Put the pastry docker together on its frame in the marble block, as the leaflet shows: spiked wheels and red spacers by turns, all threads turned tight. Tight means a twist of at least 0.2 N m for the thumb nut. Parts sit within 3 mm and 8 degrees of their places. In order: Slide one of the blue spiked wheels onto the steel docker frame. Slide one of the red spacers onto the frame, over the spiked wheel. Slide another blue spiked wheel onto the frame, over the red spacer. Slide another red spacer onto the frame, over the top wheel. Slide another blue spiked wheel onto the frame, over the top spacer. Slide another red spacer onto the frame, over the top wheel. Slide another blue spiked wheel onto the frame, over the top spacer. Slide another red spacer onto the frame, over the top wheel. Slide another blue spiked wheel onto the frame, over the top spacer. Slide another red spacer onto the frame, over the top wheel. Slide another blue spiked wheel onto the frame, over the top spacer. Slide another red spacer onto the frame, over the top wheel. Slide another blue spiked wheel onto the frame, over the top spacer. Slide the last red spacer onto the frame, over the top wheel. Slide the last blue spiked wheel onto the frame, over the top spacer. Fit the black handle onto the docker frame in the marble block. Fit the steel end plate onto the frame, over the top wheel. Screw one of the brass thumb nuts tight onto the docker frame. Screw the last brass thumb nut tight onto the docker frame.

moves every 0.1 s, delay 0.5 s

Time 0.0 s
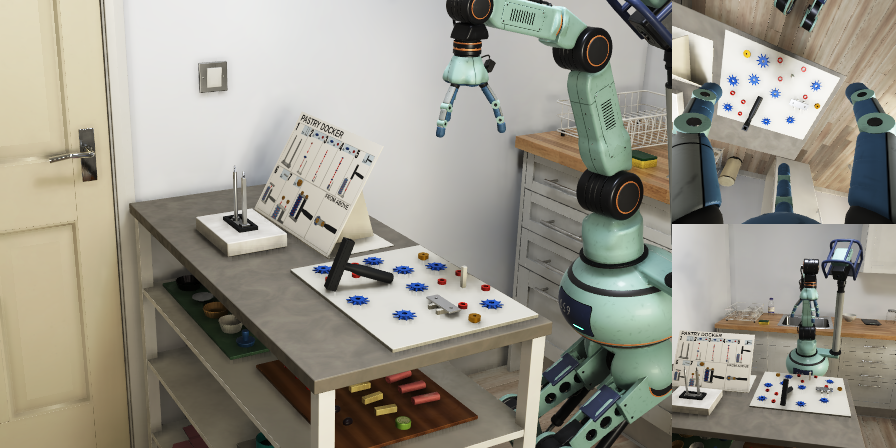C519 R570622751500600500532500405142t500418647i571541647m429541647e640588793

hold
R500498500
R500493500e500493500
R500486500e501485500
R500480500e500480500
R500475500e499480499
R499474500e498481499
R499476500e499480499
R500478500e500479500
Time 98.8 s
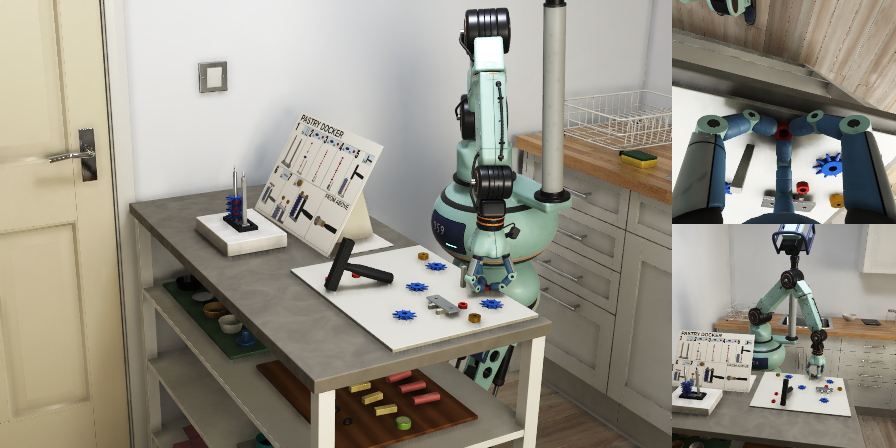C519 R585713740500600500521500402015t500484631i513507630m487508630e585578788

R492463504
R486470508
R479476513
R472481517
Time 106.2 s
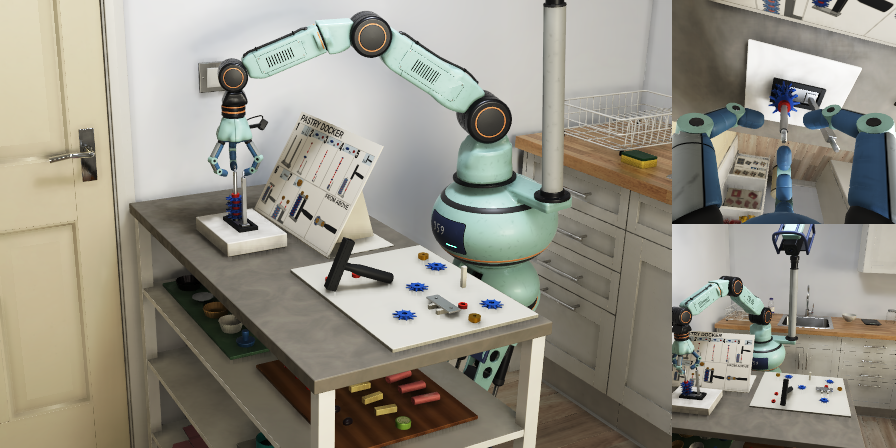C519 R438671830500600500518500402047t500468632i527516632m473516632e521588842

R541491479500504499500
R546495477500505499500
R548496476500505500500
R549496476500505500500
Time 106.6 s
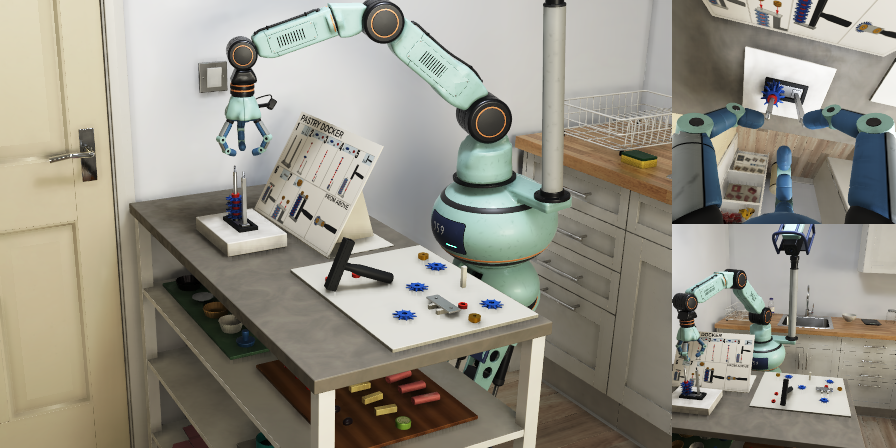C519 R446659826499600500518500402047t500468632i527516632m473516632e528579841

R548497476500505499500
R548497475500505499500
R548497475499505499500
R549496475499506499500
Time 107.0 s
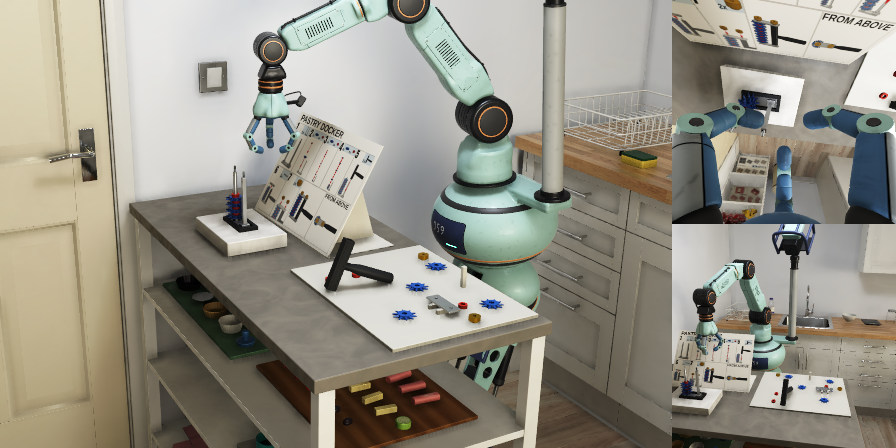C519 R465656817500600500511500401047t500468632i527516632m473516632e542567839

R549496476500506499500
R548497475500505499500
R548497475500505499500
R548497475500505499500
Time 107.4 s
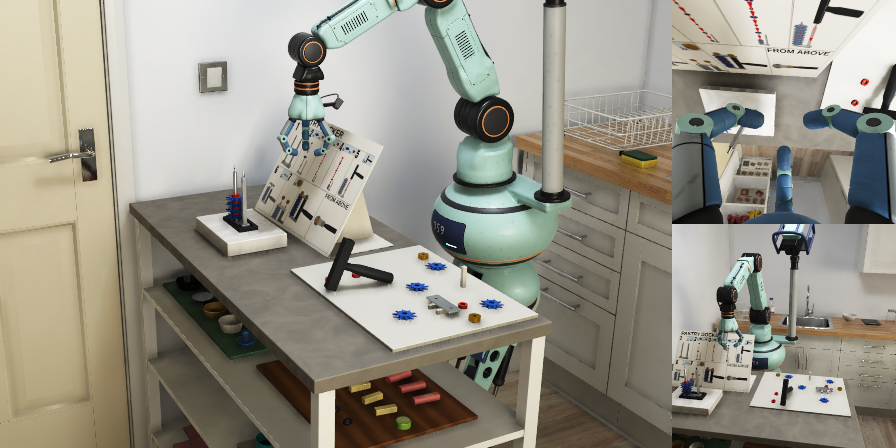C519 R486654806499600500503501400047t500468632i527516632m473516632e558558838

R548496475499505499500
R549496474499505499500
R548497474499505499500
R548497474500506498500
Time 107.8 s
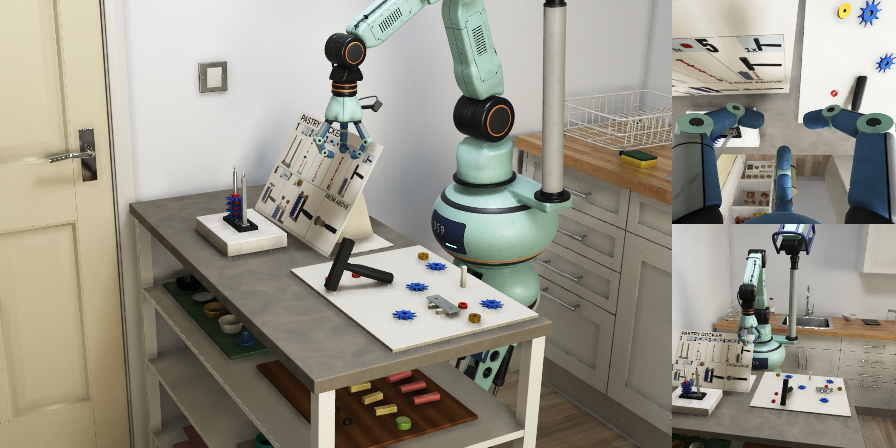C519 R508653796499600500495500400047t500468632i527516632m473516632e571553840

R546498476500505498500
R544500477499504499500
R538506480
R531512483500501499500
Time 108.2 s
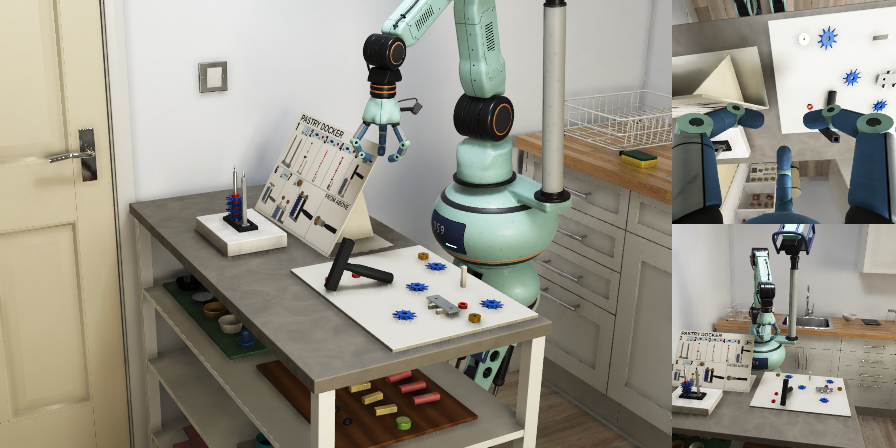C519 R530651786499600500487500401047t500468632i527516632m473516632e581550843

R523519487
R517525490
R510532494499500499500
R505539497
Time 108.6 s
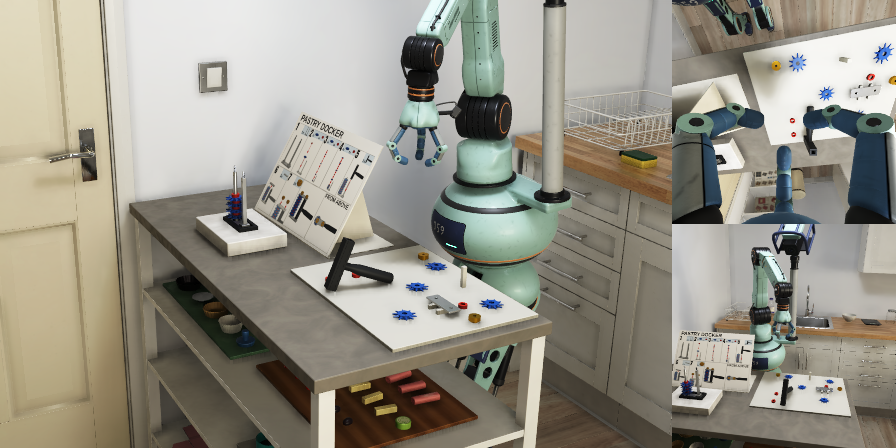C519 R550651776499600500480500402047t500468632i527516632m473516632e585549845

R502547499
R500551500
R500554500
R500554500
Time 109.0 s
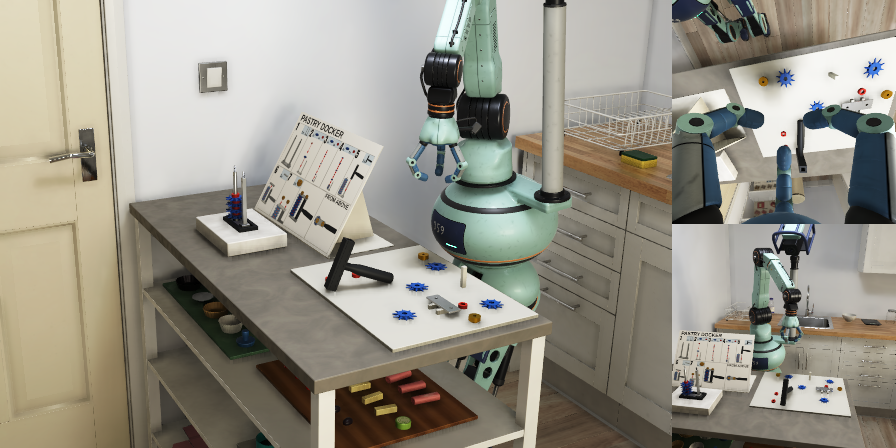C519 R560661771499600501479501402047t500468632i527516632m473516632e584550840

R500551501
R500546501
R500534500
R500520500
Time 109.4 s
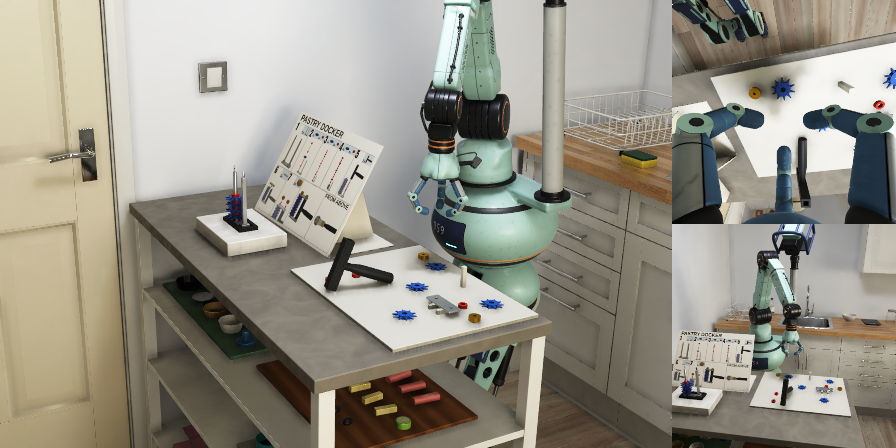C519 R560682770500600501479501402047t500468632i527516632m473516632e580554827

R500510501
R500504500
R500501500
hold
